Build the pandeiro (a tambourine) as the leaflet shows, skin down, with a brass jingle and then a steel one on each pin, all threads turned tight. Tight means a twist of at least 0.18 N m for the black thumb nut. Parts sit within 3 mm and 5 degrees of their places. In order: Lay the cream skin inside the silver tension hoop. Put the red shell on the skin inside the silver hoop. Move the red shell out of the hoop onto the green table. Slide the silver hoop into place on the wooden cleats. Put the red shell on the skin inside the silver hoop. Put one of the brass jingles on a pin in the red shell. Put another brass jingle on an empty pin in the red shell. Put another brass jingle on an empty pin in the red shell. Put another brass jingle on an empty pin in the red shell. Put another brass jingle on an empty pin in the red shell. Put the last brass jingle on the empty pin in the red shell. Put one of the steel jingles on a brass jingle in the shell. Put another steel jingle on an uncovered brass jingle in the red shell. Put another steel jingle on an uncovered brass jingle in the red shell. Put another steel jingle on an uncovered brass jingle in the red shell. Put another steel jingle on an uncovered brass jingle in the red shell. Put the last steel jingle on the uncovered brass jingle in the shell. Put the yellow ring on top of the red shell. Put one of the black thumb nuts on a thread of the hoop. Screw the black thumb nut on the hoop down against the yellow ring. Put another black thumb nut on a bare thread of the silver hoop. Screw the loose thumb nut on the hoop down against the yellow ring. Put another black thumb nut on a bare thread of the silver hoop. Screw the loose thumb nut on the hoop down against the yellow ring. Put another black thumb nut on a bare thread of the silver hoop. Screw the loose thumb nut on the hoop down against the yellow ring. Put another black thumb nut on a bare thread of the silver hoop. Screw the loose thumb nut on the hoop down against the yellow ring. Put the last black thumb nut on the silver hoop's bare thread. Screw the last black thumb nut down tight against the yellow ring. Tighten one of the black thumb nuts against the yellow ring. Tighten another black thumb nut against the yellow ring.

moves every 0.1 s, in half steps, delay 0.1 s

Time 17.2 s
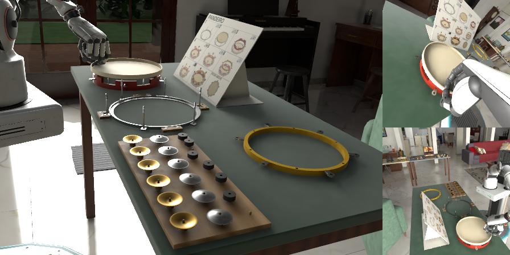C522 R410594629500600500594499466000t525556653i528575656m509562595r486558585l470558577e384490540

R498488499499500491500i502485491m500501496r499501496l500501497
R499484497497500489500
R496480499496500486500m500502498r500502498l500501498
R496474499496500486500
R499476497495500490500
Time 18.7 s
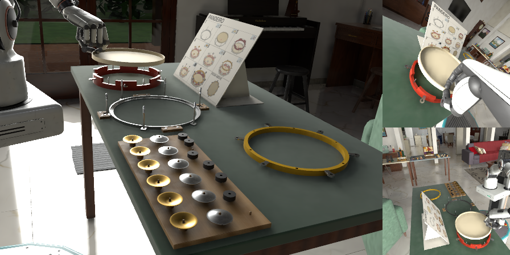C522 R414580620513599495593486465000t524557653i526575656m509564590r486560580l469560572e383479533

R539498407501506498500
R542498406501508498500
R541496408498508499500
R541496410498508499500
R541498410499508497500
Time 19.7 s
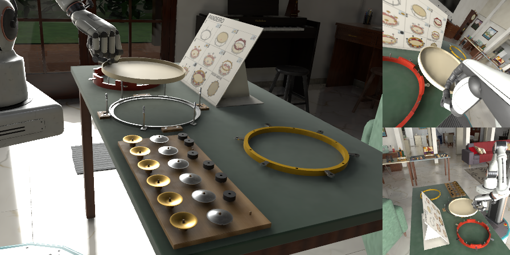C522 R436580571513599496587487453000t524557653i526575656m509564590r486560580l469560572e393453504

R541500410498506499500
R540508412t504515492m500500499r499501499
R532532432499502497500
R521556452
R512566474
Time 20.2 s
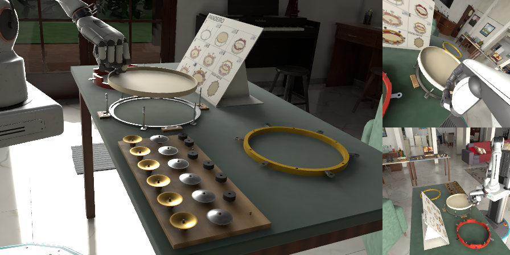C522 R446585549512599496586487450000t524557653i526575656m509564589r485561579l469560572e396449496

R503562490
R501546498
R500530500
R500514500
hold
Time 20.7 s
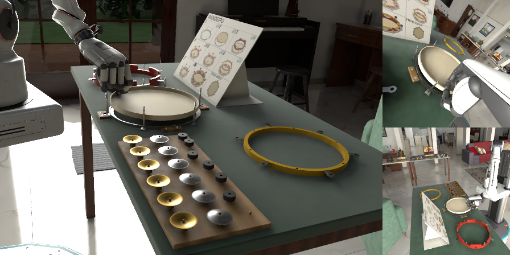C522 R447598548513599495586486450000t524557653i526575656m509564589r485561579l469560572e398454505

hold
hold
hold
R501498496
R503500497
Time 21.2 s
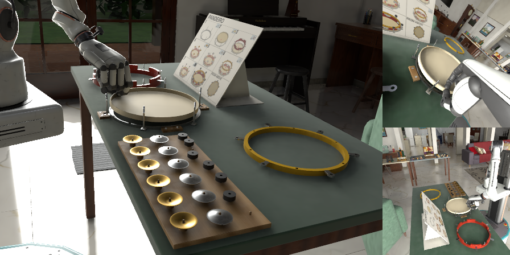C522 R447598547513599495586486450000t524557653i526575656m509564589r485561579l469560572e398454505

R503504499
R501508498
R501508498
R501508498
R501506498
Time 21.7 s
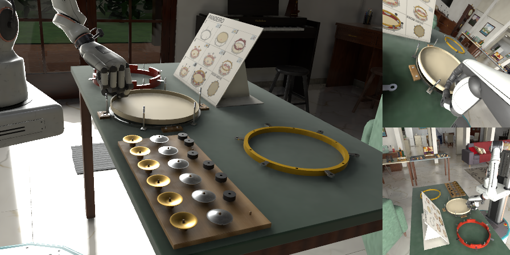C522 R447601548513599495586486450000t524557653i526575656m509564589r485561579l469560572e398455507

R501504496
R501502496
R503502497
R503502497
R501506498499500497500
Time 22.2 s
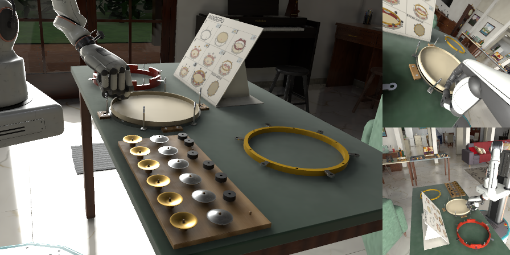C522 R447602547513599495586486450000t524557653i526575656m509564589r485561579l469560572e398455508

R499508497497500495500t505515493
R498508499
R500506500
R501500498501500498500
R501498498
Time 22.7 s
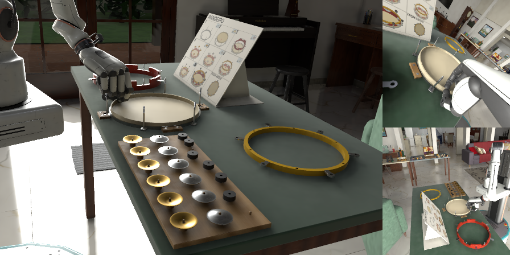C522 R447604547515599494585484450000t524557654i526575656m509564589r485561579l469560572e398457510

R501498498500500500500
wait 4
Rt503508496i502491495
Rt500501500i500499500
Rt500499500i500501500
Rt500498500i500502500
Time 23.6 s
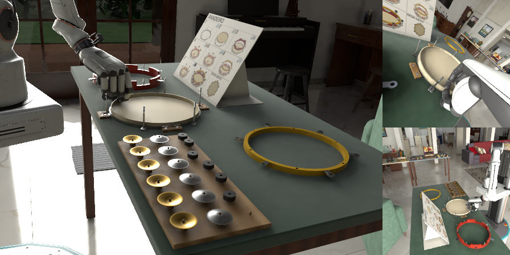C522 R447604547515599494585484450000t524556654i526576657m509564589r485561579l469560572e398457510

Rt500498499i500502499
Rt500497500i499502500
Rt500492500i498509500m500499505r500499502l500499502
Rt500488502i498513500m500497507r500497509l501497507
Rt501491501m500498511r500499507l501498505
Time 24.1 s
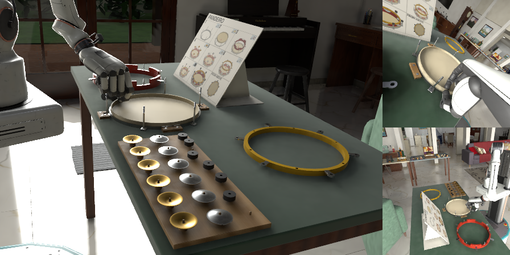C522 R447604547515599494585484450002t524550654i525583657m509563591r486560580l468559573e398457510

Rm500499510r500499504l501498507
Rm500501508r500500503l500500504
Rt500499500m500500503l500500502
Rm500501503r500500503l501500502
Rr500500503l501500502
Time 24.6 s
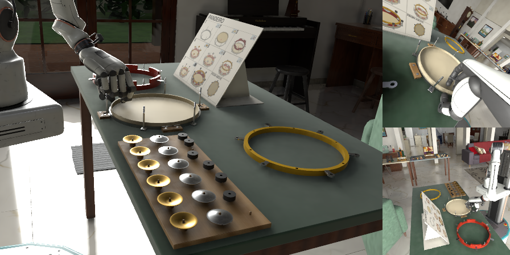C522 R447604547515599494585484450013t525542655i524591657m509562604r486558590l469557582e398457510

R501498498r500500503
Rr500500503l500499502
R501490498r500499502
R501474498r500499502l501499501
R500452500
R499432502
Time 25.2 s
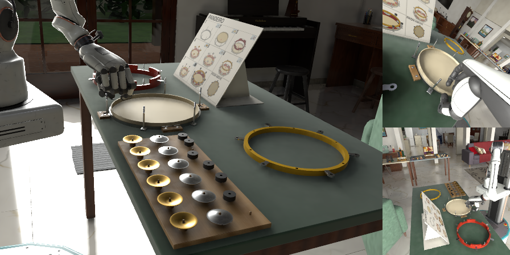C522 R447598547515599494585484450013t524542655i524591657m509562605r486557594l470556585e397454506

R493422517
R481420542500498500500
R467436572
R459466592497498501500
R455490605497496501500
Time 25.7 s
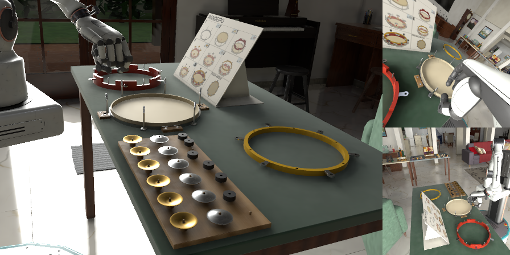C522 R441580562515599494586484452013t524542655i524591657m509562605r486557594l470556585e394452502

R452500607499494502500
R452500607501494503500
R452500609501494503500
R452502609501494503500
R452502607501494503500
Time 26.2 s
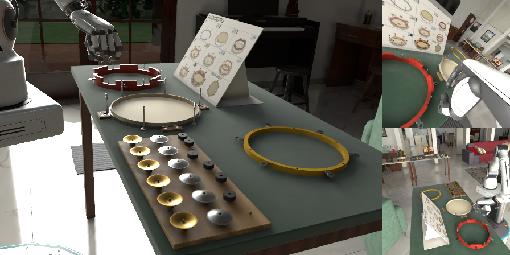C522 R428580592515599493588484456013t524542655i524591657m509562605r486557594l470556585e389464520

R452502607501494503500
R452502609501494503500
R456508601501494503500
R460522588
R468536570504496501500
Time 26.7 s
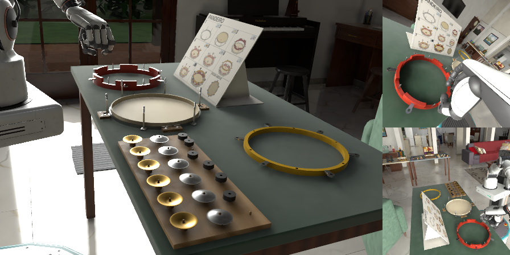C522 R415582620514599492590485459013t524542655i524591657m509562605r486557594l470556585e383485538

R480548544
R490550524
R495542511
R497528503
hold
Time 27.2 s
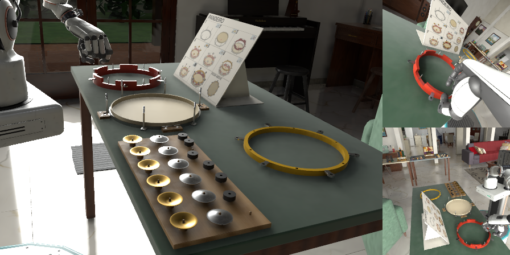C522 R412594627514599493591485460013t524542655i524591657m509562605r486557594l470556585e381497544

hold
hold
R501506498
R499512497
R499518497
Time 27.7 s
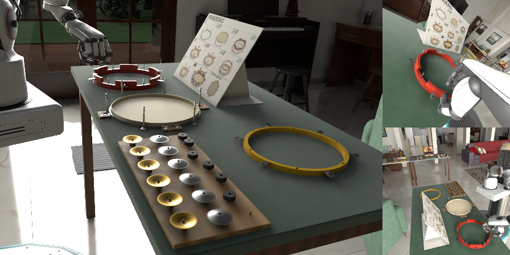C522 R412596628513599494591485460013t524542655i524591657m509562605r486557594l470556585e381498544

R499520497501498503500
R499524497
R499522496
R499518496
R501510498
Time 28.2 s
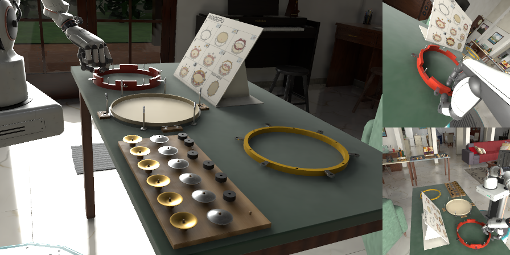C522 R412602627512599494591486461013t524542655i524591657m509562605r486557594l470556585e381500545

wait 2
R499498497
hold
Rt500503500i500497500
Rt500505500i501495500
hold
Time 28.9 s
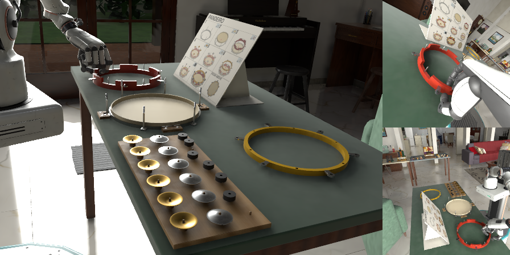C522 R412603628512599495591487461010t525544655i525589657m509562605r486557594l470556585e381501545

Rt500503500i501495500
Rt500502500i500495500
Rt500502500i500495500
Rt500503500i501495500
Rt500504500i500500499
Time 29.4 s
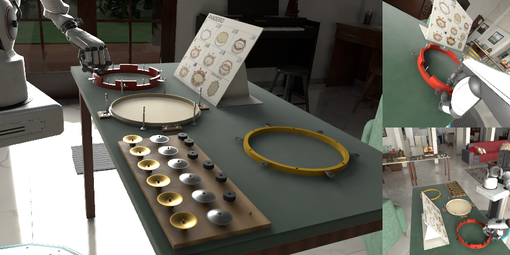C522 R412603628512599495591487461002t525549655i526582657m509562605r486557594l470556585e381501545

Rt500504500
Rt500504500
Rt500504500
Rt500499499
Rt500503498i500496499m500500499r500500499l500500499
Rt501509494i502490495m500499495r500500496l500500496
Rt502516492i503484492l501500496
Rt502516492m500500495r500500496l501501496
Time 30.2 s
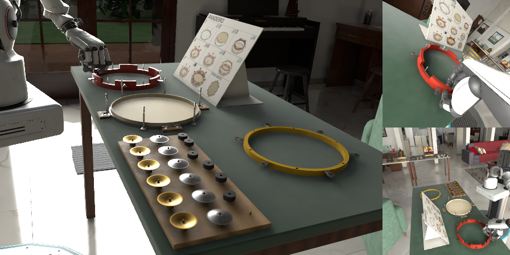C522 R412603628512599494591487461000t525554654i526581655m509562602r486557591l470556582e381501545

Ri503485492m500500495r500500496l501501496
Rt502516492r500501496
Rm500500496r500501496l501501497
Rm500500496r500501496l500501497
hold
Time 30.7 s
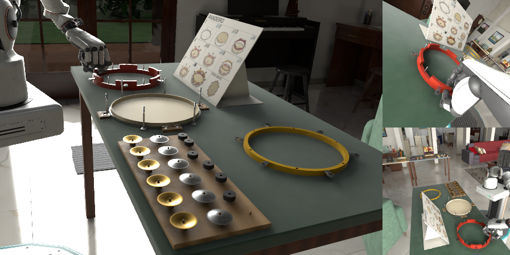C522 R412603628512599495591487461000t524554654i526581655m509562595r486558585l470557577e381500545

Rm500500496r500501496l500501497
R501494496
R501490496m500501497r499501497l500501498
R501484498
R499480497i503485492m500502498r499502499l500501499
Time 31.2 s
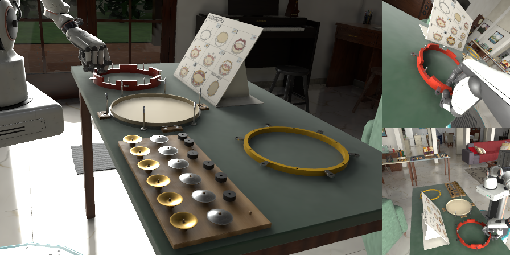C522 R412602627512599495591487461000t524554654i526581656m509562590r486559580l469559573e382499545

R499474497
R499470497
R501478498
hold
hold
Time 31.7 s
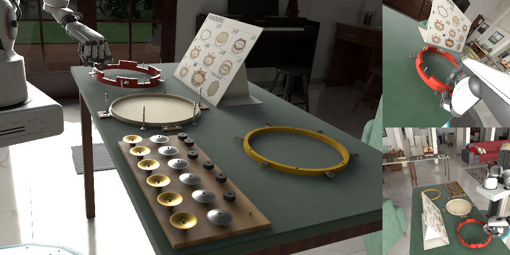C522 R412597628512599495591487461000t524554654i527581656m509564589r485560580l469560573e382497544

hold
R499480496499502496500
R499462496
R499440496501504496500
R504428489
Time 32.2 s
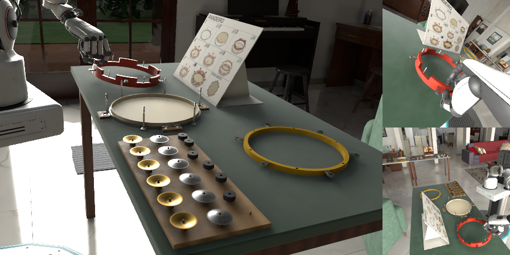C522 R412590627513599495590486460000t524554654i527582657m509564589r485560580l469560573e382495542

R515432465499506496500
R528446437497510495500
R537470421497510495500
R541488416498510493500
R542498411498512493500t504516492i502483489r500501499
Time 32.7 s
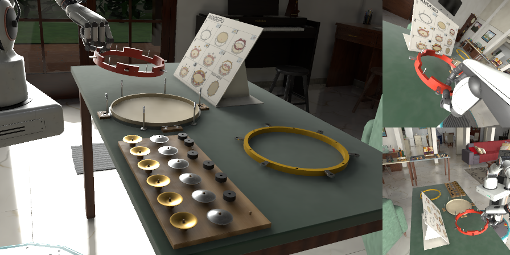C522 R420579611515599494587484453000t524554654i527582657m509564589r485560580l469560573e385477532

R540498412498512493500
R543498409498512493500
R542498412498510493500
R551500405496512492500t504521490i503488492
R552502407495512494500
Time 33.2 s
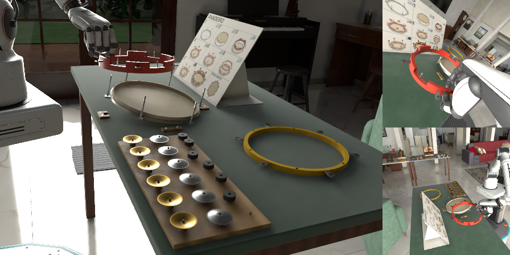C522 R430578588519598493582480446001t520549656i526578655m509564589r486561579l469560572e389464520

R549498409495512494500
R551500409497512495500
R542500411497510497500
R539498414497508497500
R541500416
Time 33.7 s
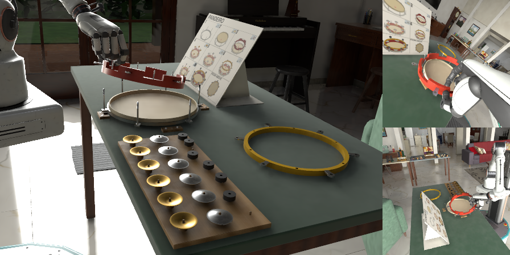C522 R443579563520597490576478439000t522553655i528580655m509564589r486561579l469560572e395455508

R537508421t505516491i501485491
R528522437
R519536460
R509538478
R503530490
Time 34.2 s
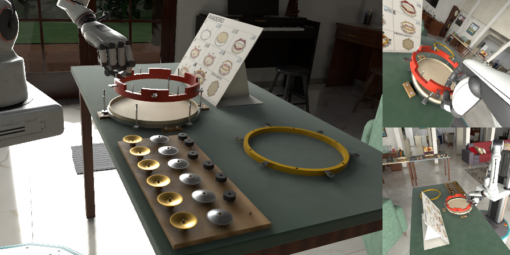C522 R450586550520597490576478439000t522553654i526581657m509564589r486561579l469560572e397453504

R500516494
hold
hold
R499496497498504499500
R499496497498508499500
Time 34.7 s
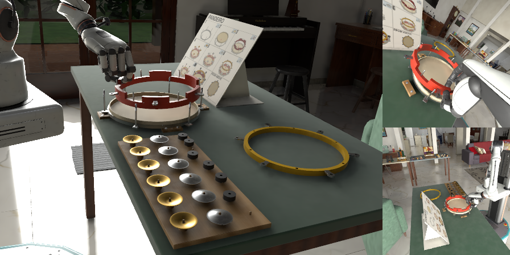C522 R450588550520597489576477439000t522553654i526581657m509564589r486561579l469560572e397454506

R499496497496510501500t505516493
R501496498496510501500
R501496498497508501500
R499496497498508499500
R499496497498510499500
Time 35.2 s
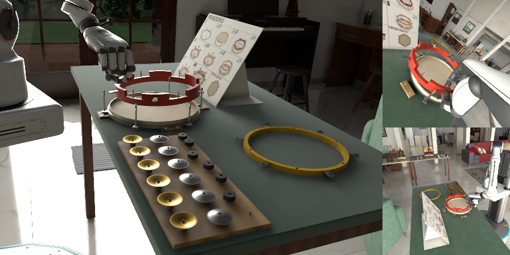C522 R450587550518597485572477435000t522553655i526581657m509564589r486561579l469560572e398456508

R501496498497510501500
R501496496496508501500
R499496497496508501500
R499498497497510501500t506516493i504483488
R501500496497510501500
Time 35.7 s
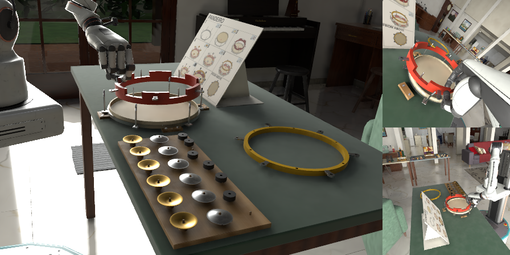C522 R450587550516597482568476431000t521553655i526581657m509564589r486561579l469560572e400457510

R501500496
Rt505515493i501482487
hold
Ri501483488
hold
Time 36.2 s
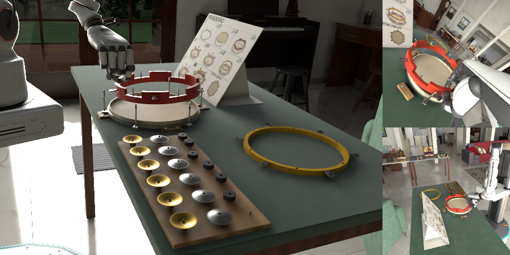C522 R450587550515597481567476430000t520552655i526580656m509564589r486561579l469560572e400458511

R499498496500506500500
R499498496500508500500
R499498496498510499500
R499496496498510499500
R499498496500510500500
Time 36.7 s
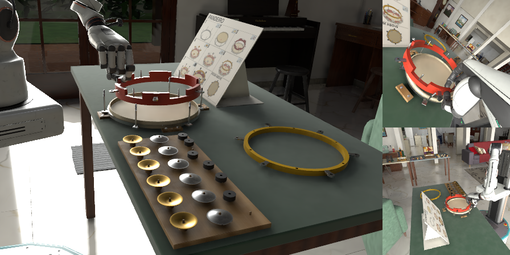C522 R450587549513597480563476426000t519552655i526581657m509564589r486561579l469560572e401458512

R499498496500510500500t509516493
R499498496500510500500
R499496496499510502500
R499496496497510501500
R499498496498510499500
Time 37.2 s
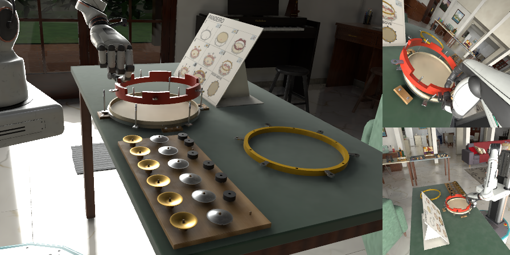C522 R450587549510597479558477422000t519552655i526581657m509564589r486561579l469560572e402459513

hold
hold
hold
R499496496500506500500t511517493
R501496496500510500500
R501498496500510500500
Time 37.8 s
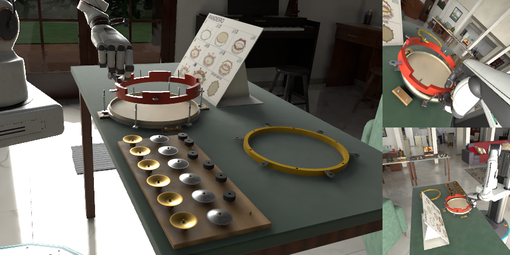C522 R450587549509597479556477420000t518551655i527581657m509564589r486561579l469560572e403460514

R499498496500510500500
R499498496502510501500
R499498496502510501500t513518492
R499496496500510500500
R499496496499510502500
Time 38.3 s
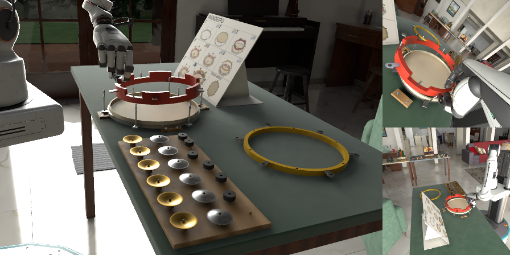C522 R450587549506598479551479416000t518551656i527580656m509564589r486561579l469560572e405460514

R501498496499510502500
R501498496500512500500
R499498496500512500500
R499496496500510500500t515520491
hold
